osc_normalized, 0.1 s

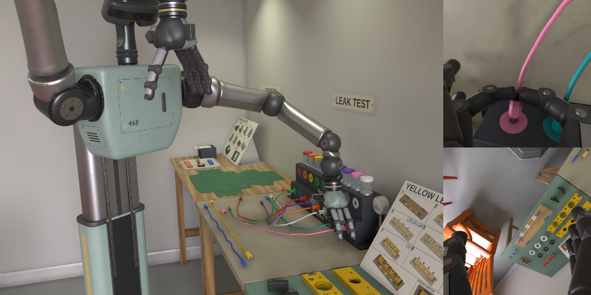R 457 -164 583, 0 0 -100, 0 100 0, 126, tips 0 -75 145, 23 74 147, 0 74 147, -23 74 147. L 506 500 44, 14 -11 -98, -78 60 -18, 2, tips 0 11 128, 23 -77 145, 0 -8 131, -23 -77 146. Base. Camera 1112 -753 628, -66 73 -20, 75 66 -4

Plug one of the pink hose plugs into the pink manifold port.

[0.000, 0.000, 0.000, 0.000, 0.000, 0.000, -1.00, 0.000, 0.000, 0.000, 0.000, 0.000, 0.000, 0.000, 0.000, 0.000, 0.000, 0.000, 0.000, 0.015, 0.005, 0.001, 0.000, 0.000, 0.000, 0.99, 0.000, 0.000, 0.000, 0.000, 0.000, 0.000, 0.000, 0.000, 0.000, 0.000, 0.000, 0.000, 0.000, 0.000, 0.000]
